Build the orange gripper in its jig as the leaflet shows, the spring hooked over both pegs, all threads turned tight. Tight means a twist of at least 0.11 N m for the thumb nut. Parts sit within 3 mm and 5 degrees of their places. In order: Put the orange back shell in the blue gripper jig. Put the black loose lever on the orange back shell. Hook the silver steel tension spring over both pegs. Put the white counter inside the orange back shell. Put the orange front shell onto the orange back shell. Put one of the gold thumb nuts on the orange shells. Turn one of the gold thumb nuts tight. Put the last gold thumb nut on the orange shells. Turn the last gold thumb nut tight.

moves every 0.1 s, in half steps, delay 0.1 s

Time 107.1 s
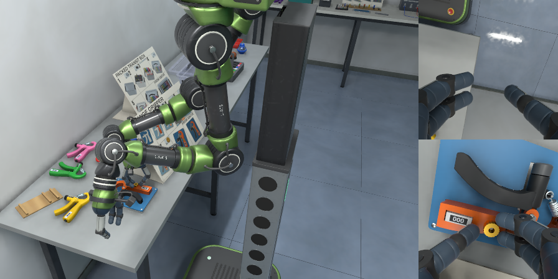C535 R432748524498600498403498476018t500482646i512516646m488517646e490661553 L433705429501600501479502402033t500526646i512476646m488476646e515671474

R500498504503372501500
R500498504503372501500
R502498504503370501500
R502498504503368501500
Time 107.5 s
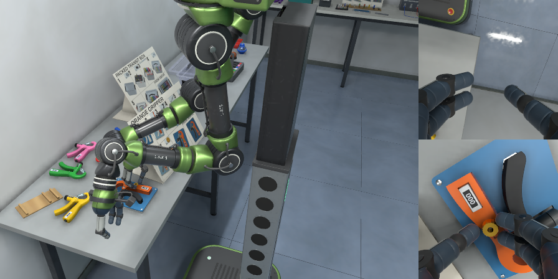C535 R431748525499600498448498414018t500482646i512516646m488517646e494662550 L433705429501600501479502402033t500526646i512476646m488476646e515671474

R501498502503368501500
R500500500501368502500
R500500500501368502500
R500500500501368502500
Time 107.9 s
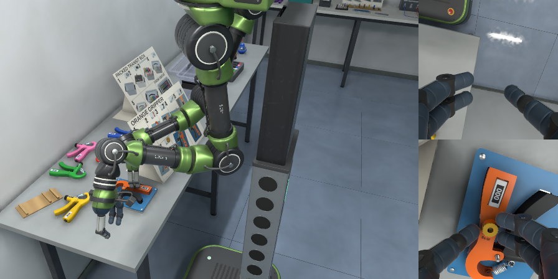C535 R431748525501600498526498403018t500482646i512516646m488517646e504667554 L433705429501600501479502402033t500526646i512476646m488476646e515671474

R500500500501370502500
R502500499498388501500
R502500499498414501500
R502500499496448502500
